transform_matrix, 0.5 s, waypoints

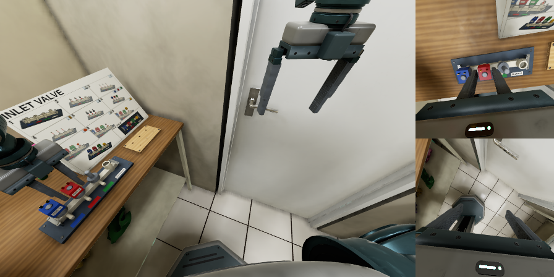R 391 -267 316, 0 0 -100, -12 -99 0, 128. L 401 384 79, 0 -1 -100, 86 -51 0, 43. Base. Camera 133 -13 512, 69 -12 -72, -18 -98 0
right matrix: 0.993 -0.121 0.002 0.391 -0.121 -0.993 -0.004 -0.267 0.002 0.003 -1.000 0.316; gripper: 0.128
left matrix: 0.512 0.859 0.002 0.401 0.859 -0.512 -0.005 0.384 -0.003 0.004 -1.000 0.079; gripper: 0.043
base: 0.000 0.000 0.000

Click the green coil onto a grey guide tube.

right matrix: 0.993 -0.121 0.002 0.391 -0.121 -0.993 -0.002 -0.267 0.002 0.002 -1.000 0.315
left matrix: 0.607 0.795 -0.001 0.400 0.795 -0.607 0.000 0.385 -0.001 0.000 -1.000 0.121
